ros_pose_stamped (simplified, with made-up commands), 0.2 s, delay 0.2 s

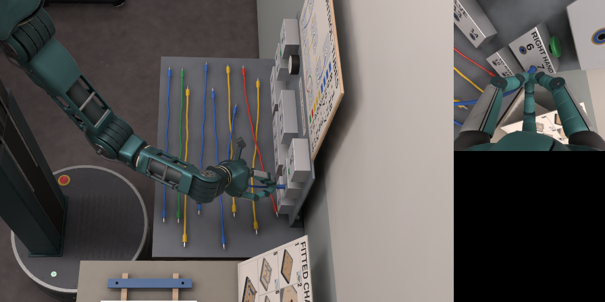R 643 -165 1029, 87 2 -49, 27 -86 44, 0, tips 0 -8 152, 4 2 151, -7 4 152. Base. Camera 426 -769 2428, 7 45 -89, 100 -3 6
pose: {position: {x: 0.6431, y: -0.1655, z: 1.0287}, orientation: {x: 0.831, y: 0.234, z: 0.489, w: 0.124}}
gripper: {position: 0.0000}
thumb: {thumb_x: 0.0000, thumb_y: -0.0078, thumb_z: 0.1523}
index: {index_x: 0.0039, index_y: 0.0022, index_z: 0.1508}
middle: {middle_x: -0.0066, middle_y: 0.0038, middle_z: 0.1524}
base: {forward: 0.0000, left: 0.0000, turn_left: 0.000}

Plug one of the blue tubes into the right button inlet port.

pose: {position: {x: 0.6401, y: -0.1661, z: 1.0294}, orientation: {x: 0.832, y: 0.234, z: 0.488, w: 0.123}}
gripper: {position: 0.0316}
thumb: {thumb_x: 0.0000, thumb_y: 0.0173, thumb_z: 0.1352}
index: {index_x: -0.0241, index_y: -0.0138, index_z: 0.1257}
middle: {middle_x: 0.0244, middle_y: -0.0142, middle_z: 0.1253}
